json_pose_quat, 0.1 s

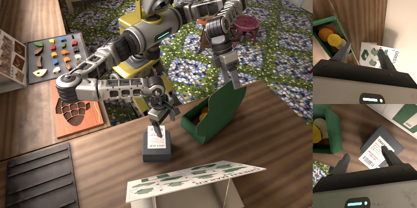R 394 -279 138, 26 4 -97, 17 -99 0, 89. L 513 -59 318, 55 -4 -83, 68 -55 48, 76. Base. Camera 703 -662 867, -44 46 -77, 72 70 0
{"right": {"position": [0.394, -0.279, 0.138], "rotation": [0.009, -0.988, -0.083, -0.130], "gripper": 0.089}, "left": {"position": [0.513, -0.059, 0.318], "rotation": [0.152, 0.847, 0.447, 0.244], "gripper": 0.076}, "base": [0.000, 0.000, 0.000]}

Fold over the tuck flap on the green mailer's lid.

{"left": {"position": [0.507, -0.058, 0.309], "rotation": [0.151, 0.848, 0.447, 0.240]}}
